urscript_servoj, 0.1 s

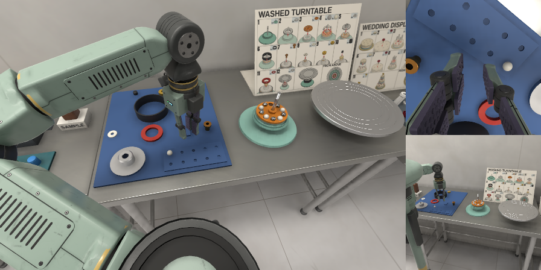R joints -61 104 70 126 66 98 -104, 580 -31 95, 0 1 -100, -58 82 1, 23. Torso joints 560. Base. Head -10 50. Camera 232 -13 485, 63 -11 -77, -17 -99 0
servoj([-1.0670, 1.8228, 1.2148, 2.1930, 1.1550, 1.7089, -1.8121])
rq_move(207)
set_torso([0.560])
set_base([0.000, 0.000, 0.0000])
set_head([-0.1732, 0.8741])

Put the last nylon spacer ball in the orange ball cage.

servoj([-1.1953, 1.7670, 1.2295, 2.2554, 1.1997, 1.7109, -1.7326])
set_head([-0.1725, 0.8722])
